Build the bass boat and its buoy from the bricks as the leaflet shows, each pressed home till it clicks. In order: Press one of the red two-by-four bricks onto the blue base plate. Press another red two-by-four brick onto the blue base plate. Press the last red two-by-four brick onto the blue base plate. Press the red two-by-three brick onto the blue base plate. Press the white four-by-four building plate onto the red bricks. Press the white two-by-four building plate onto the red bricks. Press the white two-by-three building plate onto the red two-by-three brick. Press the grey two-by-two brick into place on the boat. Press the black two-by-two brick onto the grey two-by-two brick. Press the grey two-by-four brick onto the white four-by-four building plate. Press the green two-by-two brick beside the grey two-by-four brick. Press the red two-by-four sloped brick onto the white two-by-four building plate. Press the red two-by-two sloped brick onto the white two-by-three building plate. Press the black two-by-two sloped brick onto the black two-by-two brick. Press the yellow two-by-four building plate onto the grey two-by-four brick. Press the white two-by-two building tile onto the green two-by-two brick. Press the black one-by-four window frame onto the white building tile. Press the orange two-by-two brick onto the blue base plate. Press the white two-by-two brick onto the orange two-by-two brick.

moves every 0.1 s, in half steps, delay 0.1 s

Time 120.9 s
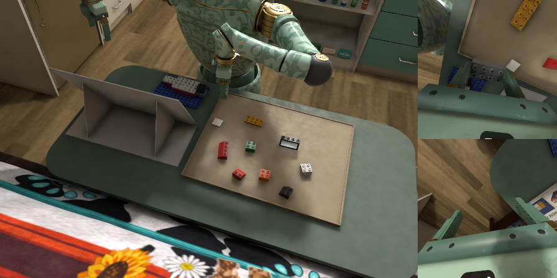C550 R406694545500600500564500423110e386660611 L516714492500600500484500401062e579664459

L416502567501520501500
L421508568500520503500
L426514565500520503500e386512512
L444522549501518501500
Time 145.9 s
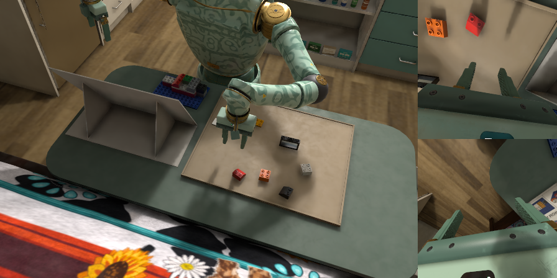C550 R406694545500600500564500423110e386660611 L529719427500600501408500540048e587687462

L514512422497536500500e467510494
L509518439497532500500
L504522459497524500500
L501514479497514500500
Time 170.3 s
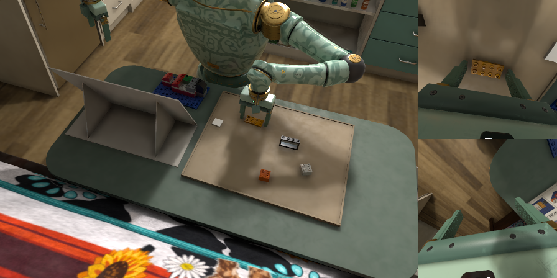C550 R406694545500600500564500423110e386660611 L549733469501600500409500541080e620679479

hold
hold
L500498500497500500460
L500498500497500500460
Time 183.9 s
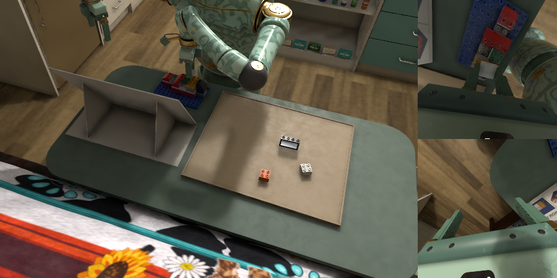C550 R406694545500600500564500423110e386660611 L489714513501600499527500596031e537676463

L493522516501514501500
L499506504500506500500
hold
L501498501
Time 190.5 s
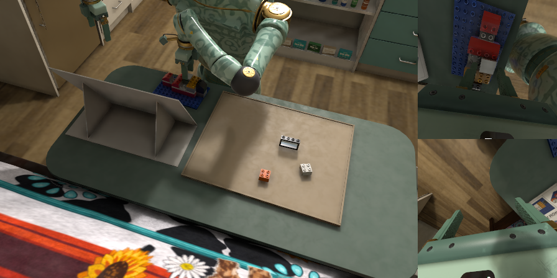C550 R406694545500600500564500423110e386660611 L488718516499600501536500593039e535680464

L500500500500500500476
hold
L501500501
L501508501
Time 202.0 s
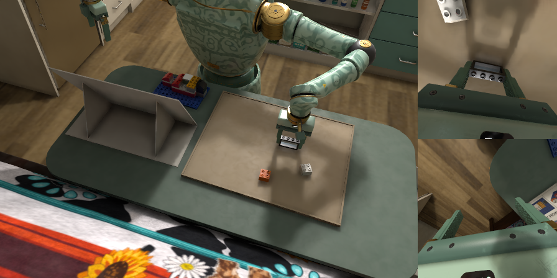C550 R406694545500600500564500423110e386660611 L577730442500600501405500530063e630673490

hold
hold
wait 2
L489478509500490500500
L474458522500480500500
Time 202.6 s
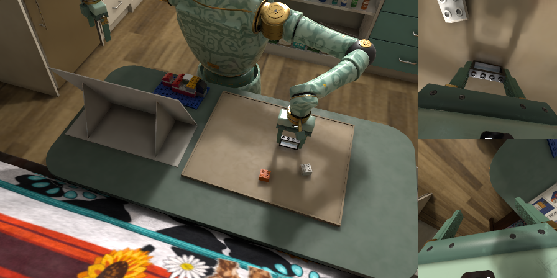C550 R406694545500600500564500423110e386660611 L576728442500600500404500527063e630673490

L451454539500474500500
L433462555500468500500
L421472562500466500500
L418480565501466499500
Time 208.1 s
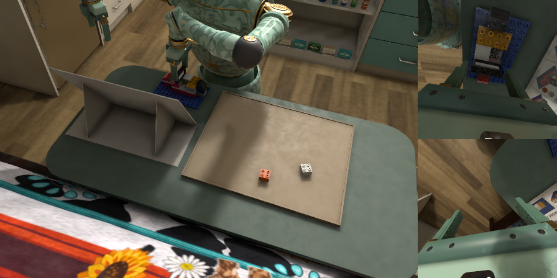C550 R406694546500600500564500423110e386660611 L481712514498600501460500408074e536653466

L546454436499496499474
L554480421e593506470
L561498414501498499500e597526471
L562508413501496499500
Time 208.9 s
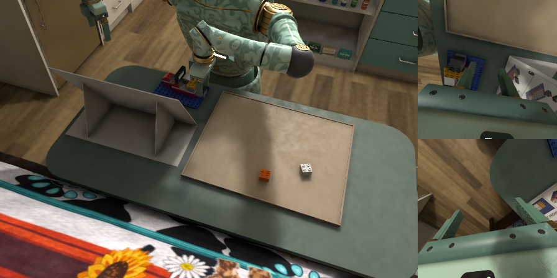C550 R406694545500600500564500423110e386660611 L505709479498600501464501407048e576658459

L562514413
L561514411499498499500
L562514410499496499500
L561514411
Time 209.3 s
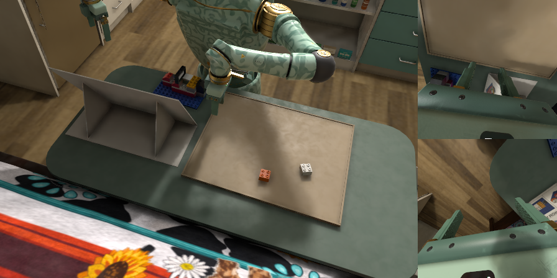C550 R406694545500600500564500423110e386660611 L518712460498600501466500406048e591664462

L561514411499498499500
L561512411499498499500
L562512410499496499500
L561514411499496499500
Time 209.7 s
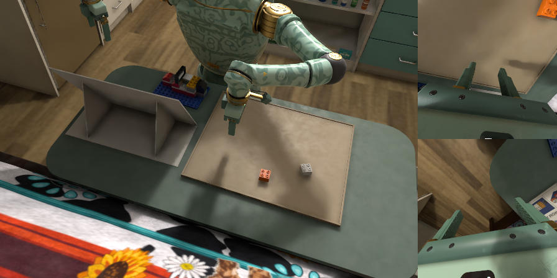C550 R406694545500600500564500423110e386660611 L532715440499600501468501405048e599668465

L559514410
L559514410497496500500
L559516413
L558520414497498497500
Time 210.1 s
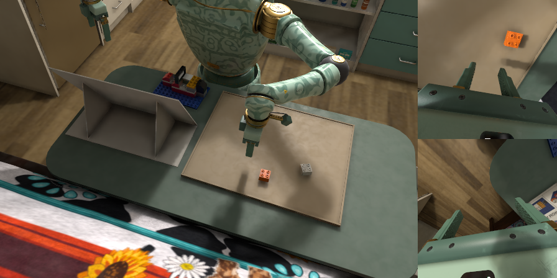C550 R406694545500600500564500423110e386660611 L544718421499600501470501405048e601671466

L550524428497498497500
L533528451
L519524471497498500500
hold
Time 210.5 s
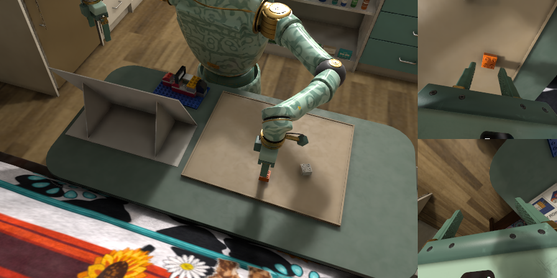C550 R406694545500600500564500423110e386660611 L552723410499600501471500404048e599674465

L501502499
hold
hold
L500512503
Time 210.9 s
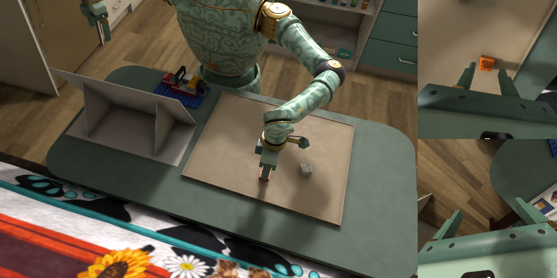C550 R406694545500600500564500423110e386660611 L552724410499600500472500404048e599674465

L500522503
L500528503
L500530503
L500524503
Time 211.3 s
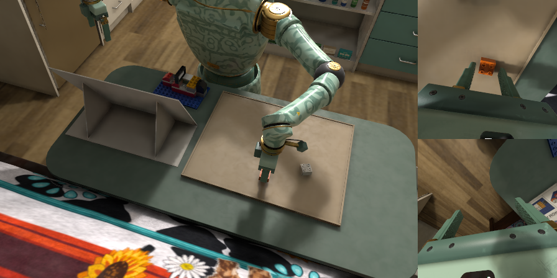C550 R406694545500600500564500423110e386660611 L552730410500600500472500404048e600677465

L500514503
L500506500500498500500
hold
hold
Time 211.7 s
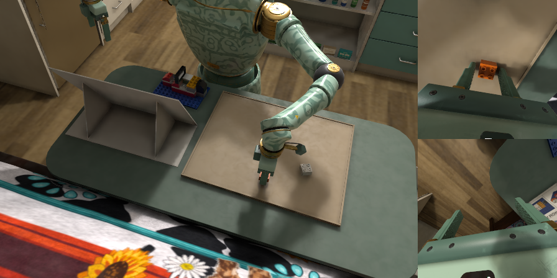C550 R406694545500600500564500423110e386660611 L552732410500600500473500404048e600677465

L501498501500500500460
L501498501500500500460
L501498501500500500460
L500498500500500500490
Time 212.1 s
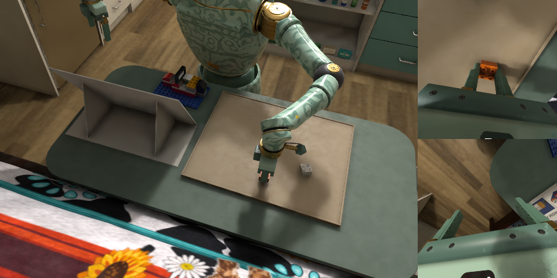C550 R406694545500600500564500423110e386660611 L552732410500600500473500404030e600677465

L500498500500500500490
L500498500500500500490
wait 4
L495476514500502500500
L489454531
L476448557500502500500
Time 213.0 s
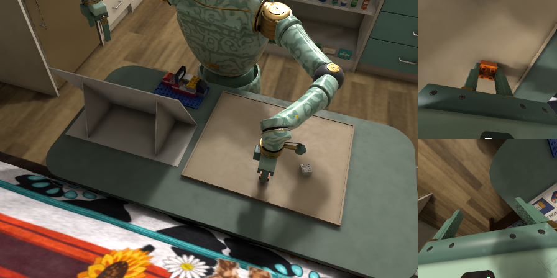C550 R406694545500600500564500423110e386660611 L551729412500600500472500404030e601675465

L462456580
L454468594501502499500
L449476599503504500500
L447482599
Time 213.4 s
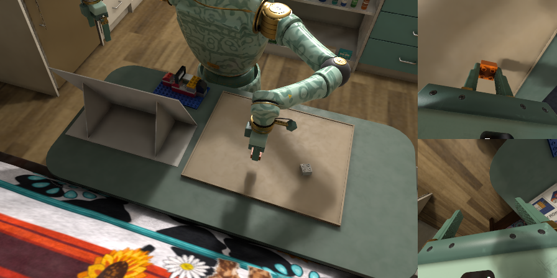C550 R406694545500600500564500423110e386660611 L543720429500600499470499405030e604672467

L444484596503502500500
L439484594
L437484592501504501500
L434484589501504501500
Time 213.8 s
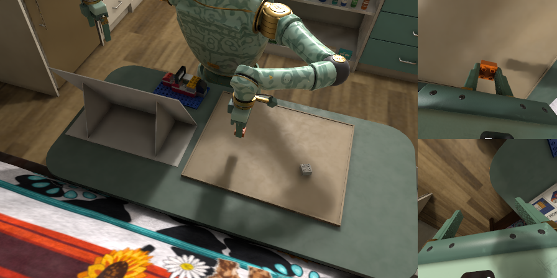C550 R406694545500600500564500423110e386660611 L530717448500600499469499405030e599669464

L431482589
L429484585501502499500
L427484582503504500500
L424484579501504501500
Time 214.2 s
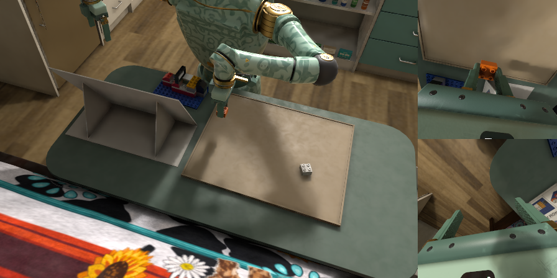C550 R406694545500600500564500423110e386660611 L515713467500600499467500406030e584664460

L421484576
L418484574500502500500
L416484569
L415484568500502503500
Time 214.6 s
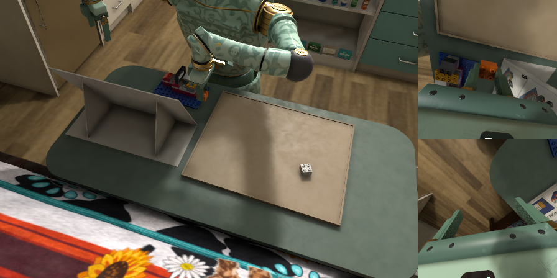C550 R406694545500600500564500423110e386660611 L497710483501600500465500406030e562657459

L411482567500504503500
L408484564
L406488560
L408504555500502503500
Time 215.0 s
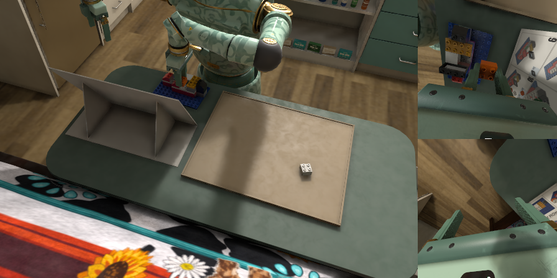C550 R406694545500600500564500423110e386660611 L478707497501600500463500407030e539652465

L409522551500504503500
L424550541500504503500
L447572529500504503500
L471570516
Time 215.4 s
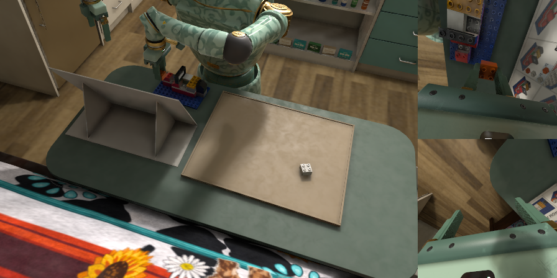C550 R406694546500600500564500423110e386660611 L460714507501600500461500408030e523659472

L487554507
L497528503
L500510500
hold
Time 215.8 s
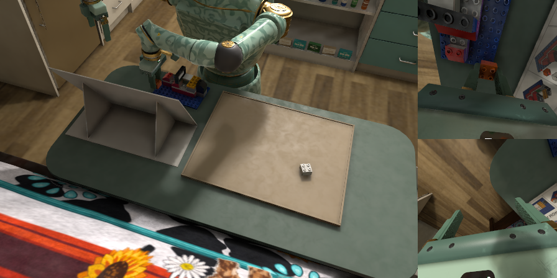C550 R406694545500600500564500423110e386660611 L458724508500600500460500408030e521664473

hold
L501510501
L501522504503502500500
L501528504
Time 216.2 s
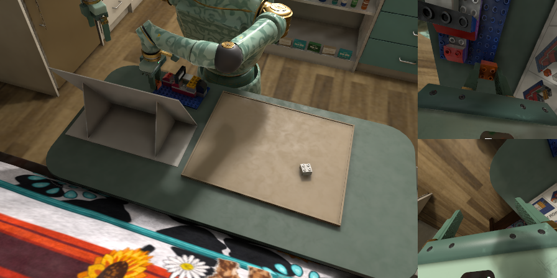C550 R406694545500600500564500423110e386660611 L458725508500600500460500408030e521666473

L501524501
L501518501e501522499
L500512500
L500508500
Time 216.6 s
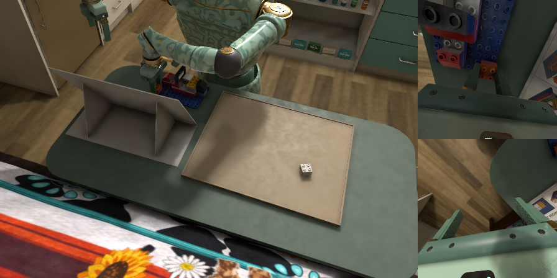C550 R406694545500600500564500423110e386660611 L458730508500600501459501409030e521671472

L501506501
hold
L501502501
hold
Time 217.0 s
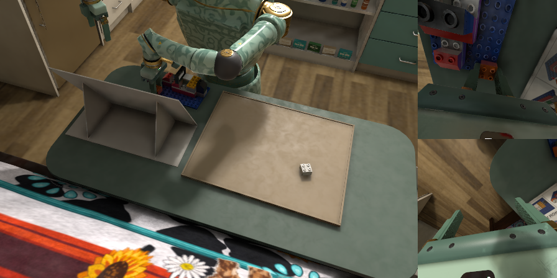C550 R406694545500600500564500423110e386660611 L458731508500600501460501408030e521671472

hold
L501508501
L501512501
L501516501501500499500
L501516501
hold
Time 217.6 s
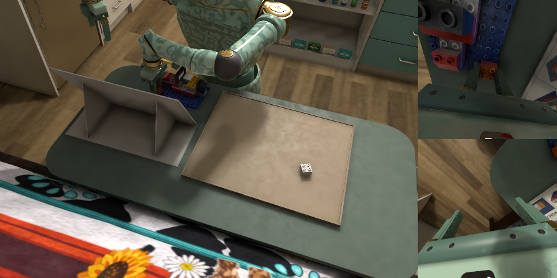C550 R406694546500600500564500423110e386660611 L458732508500600501460501408030e521672472

hold
L501508501
L501502501
L501500501
hold
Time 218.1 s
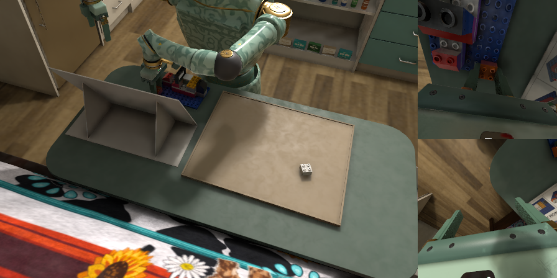C550 R406694545500600500564500423110e386660611 L458732508500600501460501408030e521672472

hold
L501500501501500499512
hold
hold
hold
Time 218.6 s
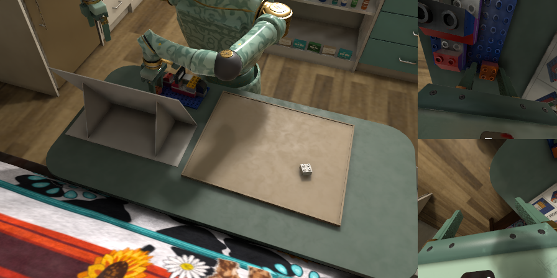C550 R406694545500600500564500423110e386660611 L458732508500600502460502408042e521672472

L500484500
L500458500
L504428499497498500500
L511406494499496499500
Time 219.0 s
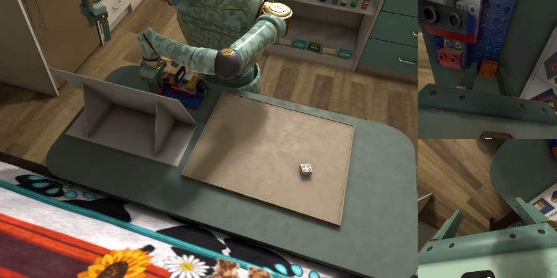C550 R406694545500600500564500423110e386660611 L458726508500600502460502408042e521665472

L527406481500494500506
L550422465500492500500
L571446449500492500500
L584472442501490499500
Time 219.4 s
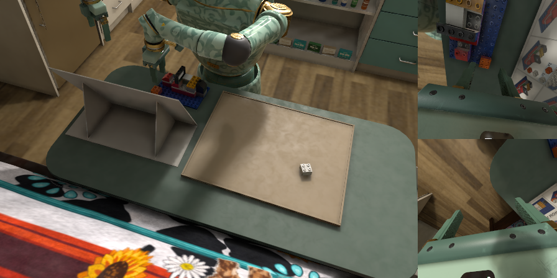C550 R406694545500600500564500423110e386660611 L465708503499600501464501407048e533653468

L591492438500490497500e597502460
L592506436500490497500
L591512435501492499500
L592512436501492499500
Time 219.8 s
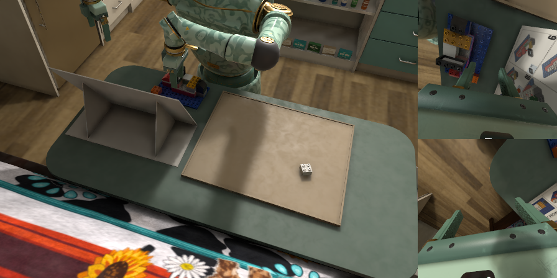C550 R406694545500600500564500423110e386660611 L484707489499600501471501404048e555655460

L592510436499490499500
L592510436499490499500
L592512436500490497500
L591512438500490497500
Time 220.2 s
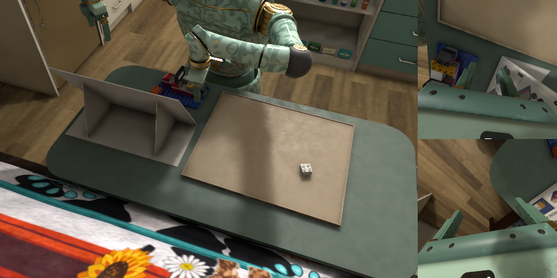C550 R406694545500600500564500423110e386660611 L504709475499600501477501403048e578658459

L591512438501492499500
L591512435500492500500
L591512435499490499500
L589512436499490499500
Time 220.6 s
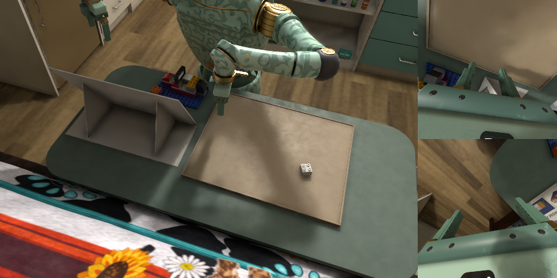C550 R406694545500600500564500423110e386660611 L523712461499600501484501401048e598663464

L589512436499490499500
L592512436499490499500
L591512435499492499500
L589512436499492499500
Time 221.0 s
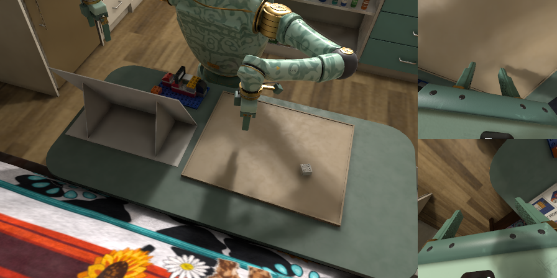C550 R406694545500600500564500423110e386660611 L543714447499600501491500400048e612668472

L589510436499490499500
L589510436499490499500
L591510435499490499500
L591512435499490499500
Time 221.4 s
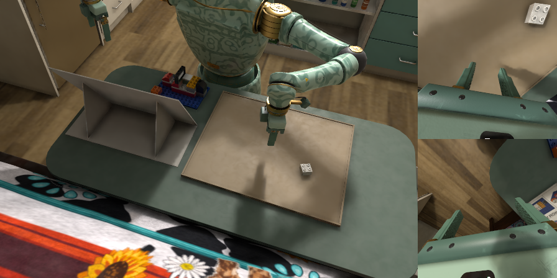C550 R406694545500600500564500423110e386660611 L562716433499600500498500400048e620670478

L588514435499490499500
L585518438499490499500
L573522448499492499500
L553528462499494499500
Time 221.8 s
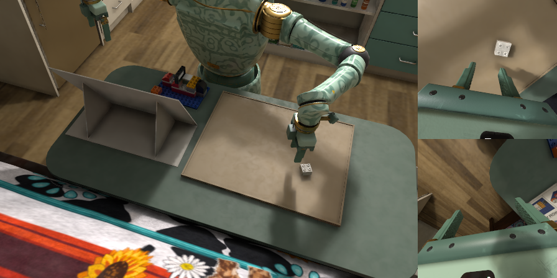C550 R406694545500600500564500423110e386660611 L581720420499600501505501400048e621672479

L528522480499496499500
L510510493
hold
hold
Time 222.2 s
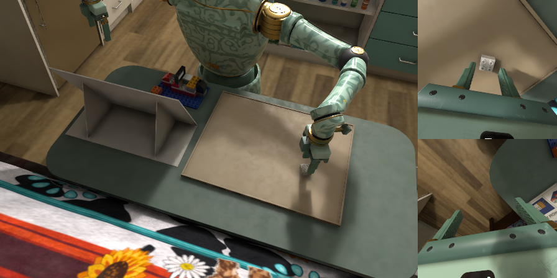C550 R406694545500600500564500423110e386660611 L586724416500600501507501400048e621672479

L501510501
L501522501500498500500
L500528500
L499528501
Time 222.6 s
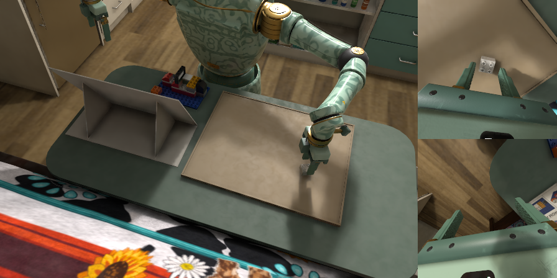C550 R406694545500600500564500423110e386660611 L586727416500600500508500400048e621673479

L500524503
L501514501
L500506500
hold
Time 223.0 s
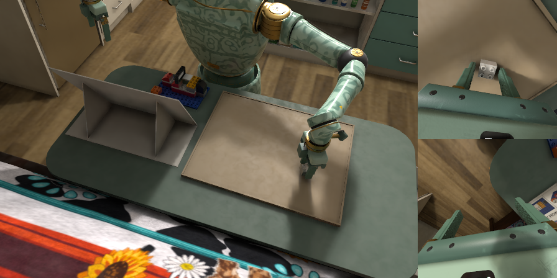C550 R406694545500600500564500423110e386660611 L586732416500600500508500400048e621674479

hold
L501498501499500501460
L501498501499500501460
L501498501500500500460
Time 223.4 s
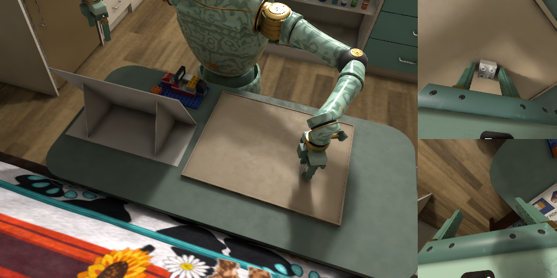C550 R406694545500600500564500423110e386660611 L586732416500600500508500400034e621674480

L500500500500500500490
L500500500500500500490
L499498501500500500490
hold
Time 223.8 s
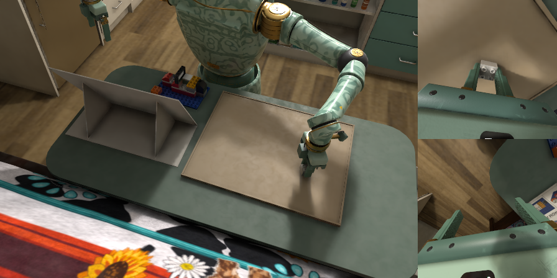C550 R406694545500600500564500423110e386660611 L586732416500600500508500400031e621674479

hold
hold
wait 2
L489478512500502500500
L474458525500506500500
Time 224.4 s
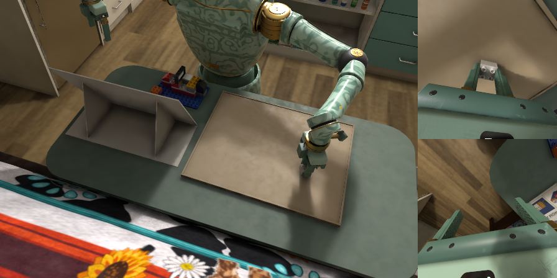C550 R406694545500600500564500423110e386660611 L585730417499600500508500400030e621674480

L450458543500508500500
L430468558500508500500
L421480568501510499500
L418486571503510500500e488490489
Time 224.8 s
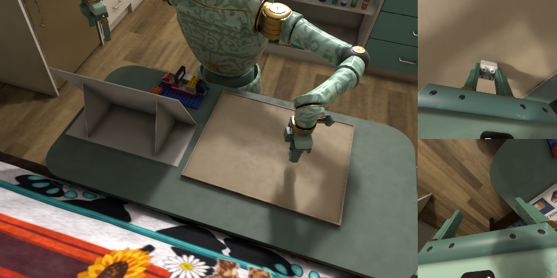C550 R406694545500600500564500423110e386660611 L571723428500600499501499400030e622672480

L415490571501508501500
L414490569501508501500
L414492569501510501500
L415492568501510501500
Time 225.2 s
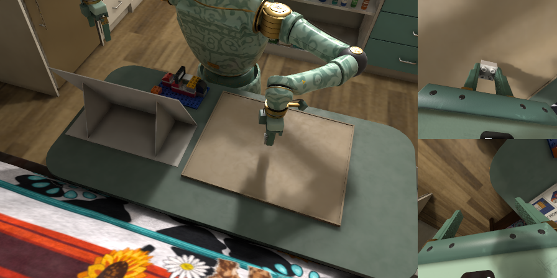C550 R406694545500600500564500423110e386660611 L553721442500600499495499400030e617671476

L414492569503510500500
L414492567503510500500
L412492565500508500500e436484460
L414492567500508500500e429480462
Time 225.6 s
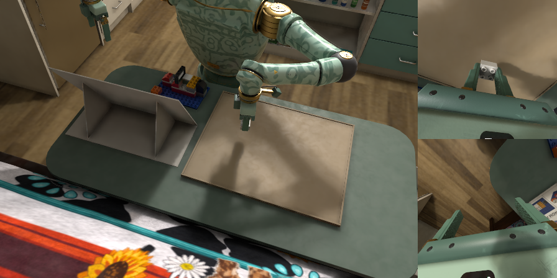C550 R406694545500600500564500423110e386660611 L534720456500600500488500401030e605669467

L414490567501510501500
L412492565501510501500
L412492562500508500500
L412492562499508501500
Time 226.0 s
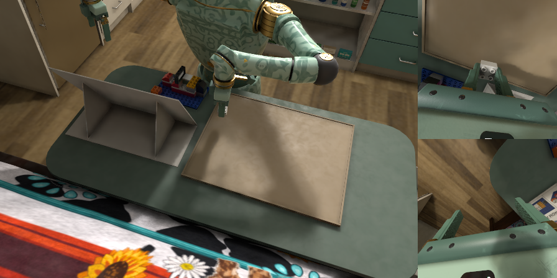C550 R406694545500600500564500423110e386660611 L514718470501600500481500402030e585665460

L412492562500510503500
L411490561501510501500
L411490561501508501500
L411492561500508503500
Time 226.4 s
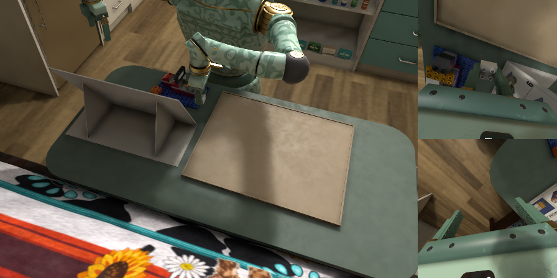C550 R406694545500600500564500423110e386660611 L495716484501600500475500403030e562661458

L411492561500510503500
L408492561499510501500
L406494560499510501500
L408500558500508503500
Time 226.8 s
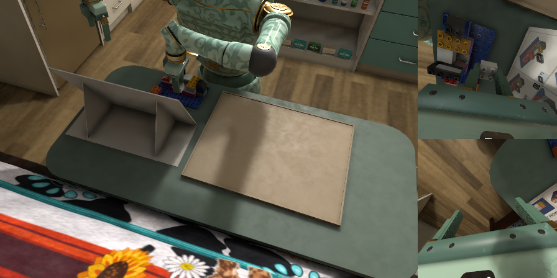C550 R406694545500600500564500423110e386660611 L475715497501600500468500405030e539658464

L413514555500508503500e410522538
L423530548500510503500e421534538
L448540531500508503500e450538526
L473540516500506503500
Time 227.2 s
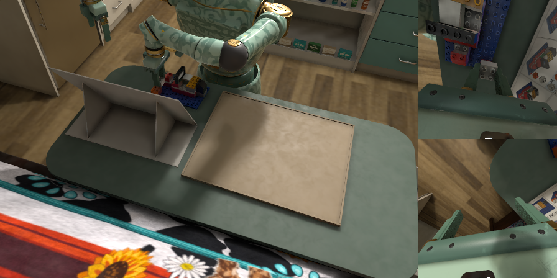C550 R406694545500600500564500423110e386660611 L459720507501600500462500407030e522663472

L490526504
hold
L500500500
L501498501500502500500
